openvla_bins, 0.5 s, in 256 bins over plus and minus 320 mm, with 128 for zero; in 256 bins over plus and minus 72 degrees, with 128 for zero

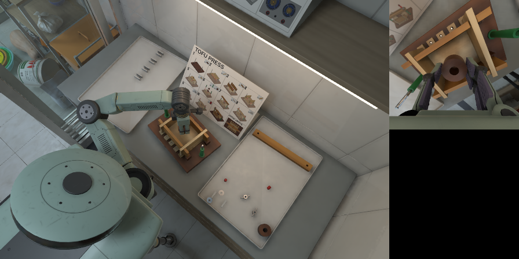R -50 -18 1174, 0 39 92, 15 91 -38, 50. Base. Camera 1212, 1 -39 -92

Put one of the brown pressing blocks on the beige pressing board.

128 129 130 128 128 128 86 128 128 128
